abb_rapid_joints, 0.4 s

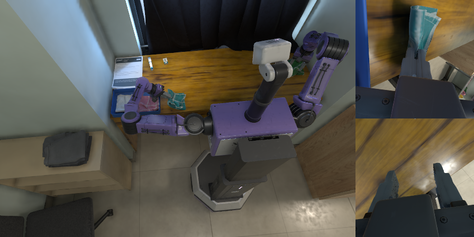R joints 148 15 -22 93 16 -62 26, 494 -455 162, -1 0 -100, -57 -82 0, 56. L joints 111 87 48 97 -21 -81 15, 428 364 58, 1 -70 -72, 0 -72 70, 3. Torso joints 667. Base. Camera -342 318 1179, 47 0 -88, -8 -100 -4
T_ROB_R: MoveAbsJ [147.8,15.1,-21.6,92.6,15.9,-61.5,25.8], vmax, fine, tool0;
T_ROB_R: g_MoveTo 55.6;
T_ROB_L: MoveAbsJ [110.7,86.6,48.5,96.7,-20.6,-80.6,14.8], vmax, fine, tool0;
T_ROB_L: g_MoveTo 3.1;
Set_torso [666.8];
Set_base [0.0,0.0,0.0];

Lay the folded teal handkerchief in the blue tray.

T_ROB_R: MoveAbsJ [147.9,15.0,-21.7,92.7,15.9,-61.4,25.8], vmax, fine, tool0;
T_ROB_L: MoveAbsJ [112.4,87.2,49.3,85.8,-7.6,-95.4,13.2], vmax, fine, tool0;
T_ROB_L: g_MoveTo 0.0;
Set_base [0.2,0.0,0.0];
